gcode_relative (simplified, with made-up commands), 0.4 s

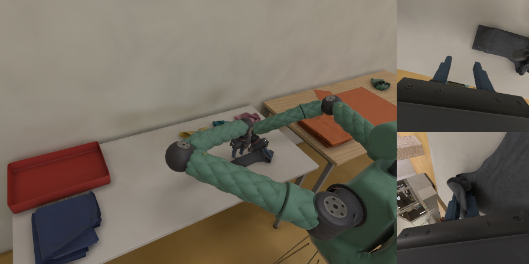R 670 -132 827, -62 -49 -62, 48 38 -79, 13. L 668 142 952, 0 0 -100, 8 -100 0, 45. Base. Camera -117 912 1990, 65 -41 -65, -47 -88 9

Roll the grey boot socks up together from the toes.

T1 G91 G1 X8.0 Y6.3 Z-1.1 A-0.4 B0.9 C0.0 S13.3
T2 G91 G1 X0.4 Y0.1 Z-0.3
